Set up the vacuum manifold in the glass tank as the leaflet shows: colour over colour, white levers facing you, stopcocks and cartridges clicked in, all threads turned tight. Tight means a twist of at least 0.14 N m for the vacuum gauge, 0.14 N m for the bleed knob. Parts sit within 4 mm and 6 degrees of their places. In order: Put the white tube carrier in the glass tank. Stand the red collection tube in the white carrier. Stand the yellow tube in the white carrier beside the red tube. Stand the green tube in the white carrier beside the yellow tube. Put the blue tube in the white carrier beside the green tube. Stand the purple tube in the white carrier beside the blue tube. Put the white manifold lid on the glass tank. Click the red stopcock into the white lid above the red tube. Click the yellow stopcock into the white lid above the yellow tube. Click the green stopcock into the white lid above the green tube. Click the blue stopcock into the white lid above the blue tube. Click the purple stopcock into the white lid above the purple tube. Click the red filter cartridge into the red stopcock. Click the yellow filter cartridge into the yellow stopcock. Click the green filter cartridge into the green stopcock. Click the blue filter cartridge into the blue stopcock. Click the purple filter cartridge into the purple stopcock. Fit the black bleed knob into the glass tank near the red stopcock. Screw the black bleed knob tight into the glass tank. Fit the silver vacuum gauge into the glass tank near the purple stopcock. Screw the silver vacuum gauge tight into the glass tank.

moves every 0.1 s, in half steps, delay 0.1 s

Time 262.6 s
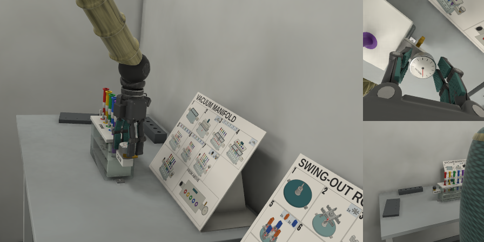C516 R471610546500600500574500433058e420473472

R500502500500392500500e506548450
R499500501500392500500
R499498501500392500500e504540465
R499498501500396500500
R499500501501396501500e504536470
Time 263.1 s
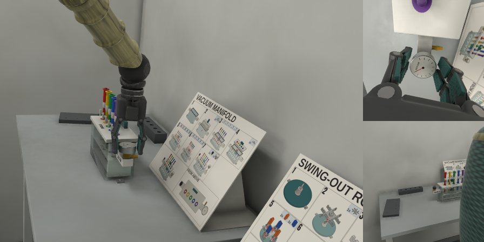C516 R471610546500600500596500529058e422485460

R500500503501398501500
R500500500500396500500e502532474
R499500501501396499500
R499500501501396501500
R499500501501396501500e503526483
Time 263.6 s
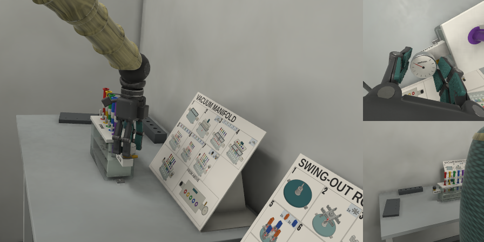C516 R471610546500600500528500596058e423494453

R499498501500396500500
R499500499500398500500e501540476
R499498501500422500486e502554469
R500500500500464500500
R501500501500516500500e499480510
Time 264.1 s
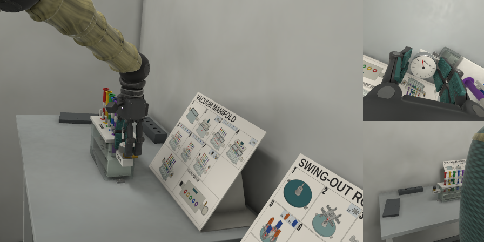C516 R471610546500600500441500581056e423504447

R500502500500566500500e496456524
R500502500500596500500
R500502500499606499495e499470518
R500500500499604499500
R500500500499604499500e499472518
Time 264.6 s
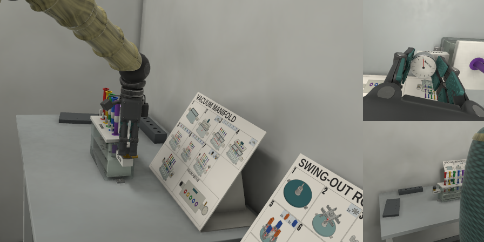C516 R471610546500600500496500600048e423497451

R500500500497604500500
R500500500497604500500e499470524
R500500500497604500500
R500500500497602500500e499466530
R500500500497604500500
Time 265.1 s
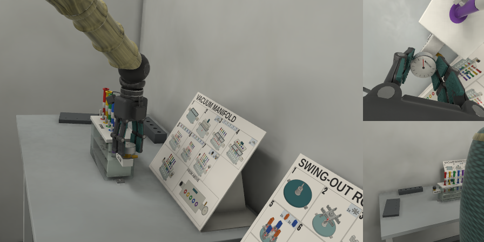C516 R471610546500600501581500559048e422489456

R500500500499606501500e498462537
R500500500500606500500e496462538
R500500500497608500500e497458544
R500500500497608500500
R500500500497610500500e494452555
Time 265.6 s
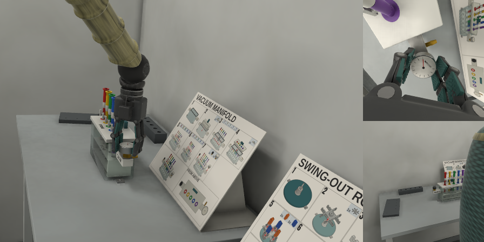C516 R471610546500600501593500464048e421478465

R500500500499610499500
R500500500499610499500e491450567
R500500500497608500500
R500500500497606500500e490454577
R500500500497602500500
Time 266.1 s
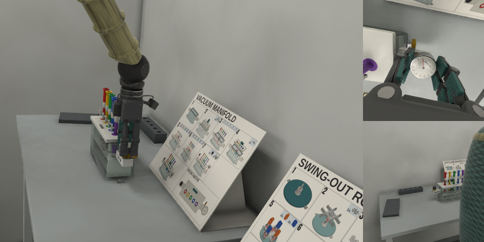C516 R471610546500600501516501401048e419466481

R500500500497564500500
hold
hold
hold
R500500500497502500510
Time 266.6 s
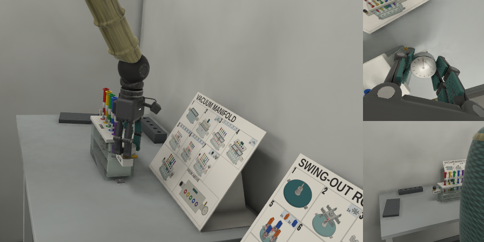C516 R471610546500600501468501405048e417460492

R500500500497494500500
R500500500499456501500e506520465
R500500500500414500500
R501500499500396500500e513546423
R500500500500392500500
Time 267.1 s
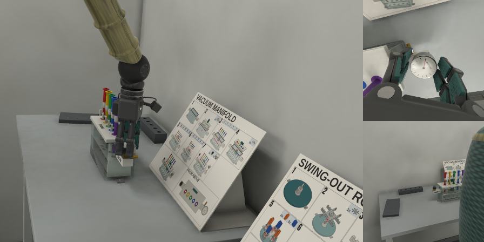C516 R471610546500600500500500400058e418463485

R499500501501394501500
R497500503501394501500e509550439
R499498501500394500500e509550445
R500500500500394500500
R499500501500394500500e506544456
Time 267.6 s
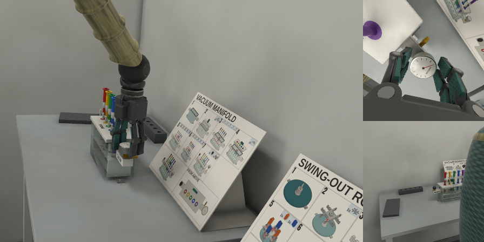C516 R471610546500600500585500447058e421477468

R499500501500394500500
R499500501501394501500e504540465
R499500501501394501500
R499500501500396500500e502534472
R500498503501404499486
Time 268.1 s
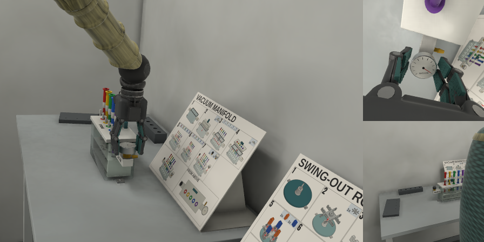C516 R471611546499600500590501544058e422488458

R499500501500440500500
R500500500500482500500
R499500501500528500500
R500500500500566500500e499484510
R500500500500582500495
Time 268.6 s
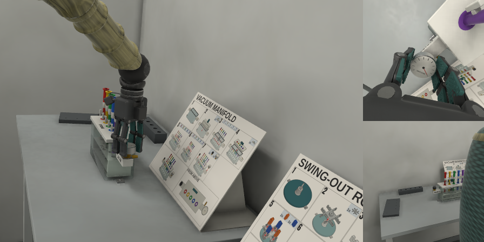C516 R471610546500600500567500574048e422491455

R500500500500584500500e498476520
R499500501499584499500e498474523
R499500501499582499500
R500500500499584499500
R500500500499582499500e498468531
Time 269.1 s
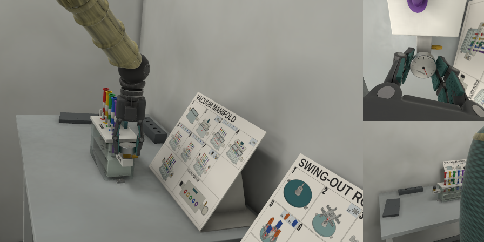C516 R471610546500600500600500505048e422484460

R501500501499578499500
R501500501500572500500e498472531
R501500501500570500500
R500500500497568500500e496472533
R500500500497568500500
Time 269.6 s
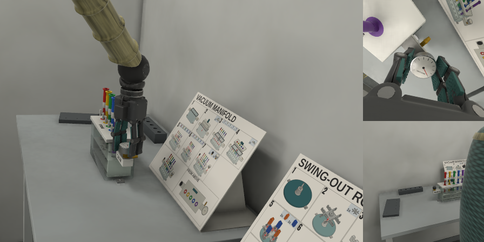C516 R471610546500600501578500438048e421475469

R500500500499566499500
R500500500499544499500
hold
hold
R500500500500502500512
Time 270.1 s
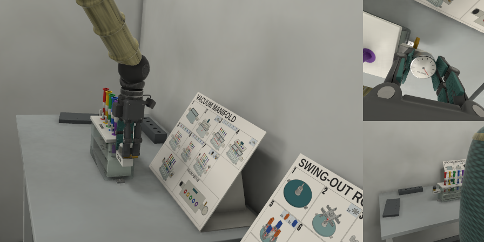C516 R471611546500600500544500410048e420470476

hold
hold
hold
hold
hold
R499486501
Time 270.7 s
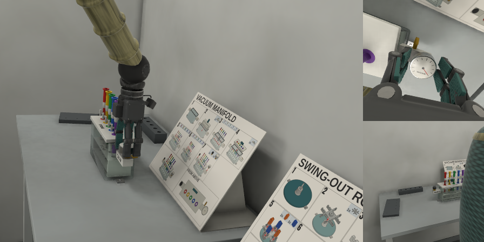C516 R471611546500600500544500410060e420470476

R500468500e484492482
R494442494e470484468
R487422485e455472457
R474418467e441468443
R461428448500500500525e431472431
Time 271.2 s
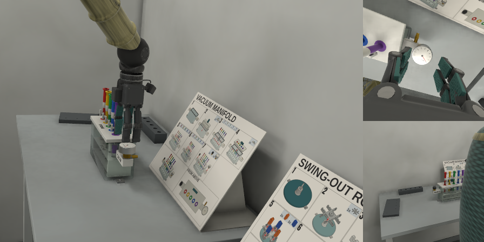C516 R469597544500600500544500410060e413466470

R452452434e429482426
R449474432e437490433
R461490448e455496454
R475498468
R488502486
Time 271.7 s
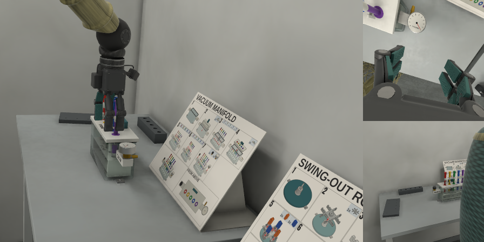C516 R458588528501600501543500410085e396461452

hold
hold
hold
hold
hold
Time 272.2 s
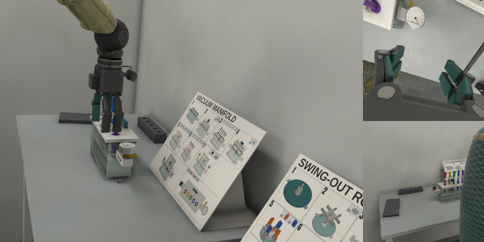C516 R457588527500600500543500410085e395461451

hold
hold
hold
hold
hold
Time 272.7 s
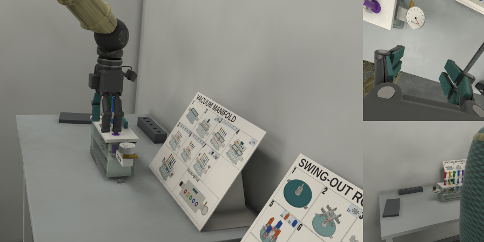C516 R457588527500600500543500410085e395461451

done
